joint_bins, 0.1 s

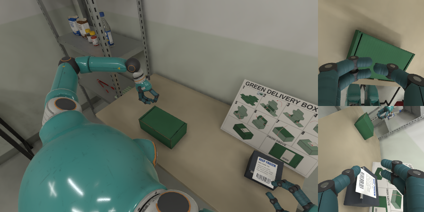R joints 74 94 -119 80 26 79 62, 386 -412 927, 31 92 -23, 46 7 89, 38, tips 0 -28 145, 12 26 146, -12 26 147. L joints 71 80 -58 116 -84 69 -18, 439 230 942, 11 -29 -95, 34 -89 31, 2, tips 0 13 130, 12 -6 131, -12 -6 131. Torso joints 470. Base. Camera -11 -289 1573, 50 52 -70, 66 -74 -7

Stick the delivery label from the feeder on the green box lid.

122 123 130 125 133 129 119 81 128 128 128 128 128 128 128 128 128 128 128 128 128 128 128 128 0 128 127 128 128 128 128 128 128 128 128 128 128 128
